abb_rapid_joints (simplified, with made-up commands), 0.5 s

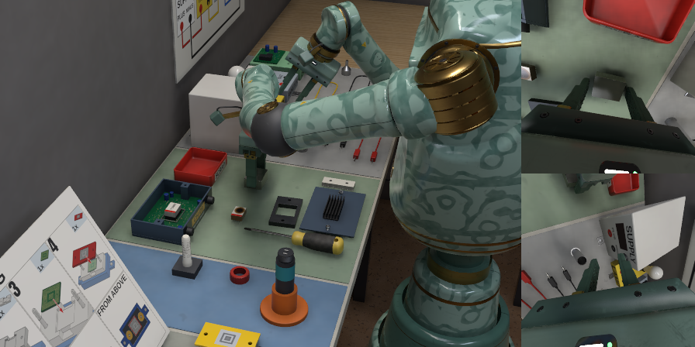R joints 13 15 -7 138 132 147 48, 416 -244 144, 50 0 -87, 87 -2 50, 35. L joints 71 -5 -90 66 96 -99 103, 449 -75 26, 1 1 -100, 1 -100 -1, 65. Torso joints 359. Base. Camera 55 1294 900, 23 -82 -52, -96 -27 1
T_ROB_R: MoveAbsJ [12.7,14.7,-6.9,137.9,131.6,147.4,48.2], v10, fine, tool0;
T_ROB_R: g_MoveTo 34.8;
T_ROB_L: MoveAbsJ [70.5,-5.0,-89.5,65.7,95.7,-99.1,103.0], v10, fine, tool0;
T_ROB_L: g_MoveTo 65.2;
Set_torso [359.2];
Set_base [0.0,0.0,0.0];

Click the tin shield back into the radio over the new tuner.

T_ROB_L: MoveAbsJ [70.7,-4.7,-89.4,66.3,95.8,-99.2,103.3], v10, fine, tool0;
T_ROB_L: g_MoveTo 40.2;
Set_base [0.0,0.1,0.0];
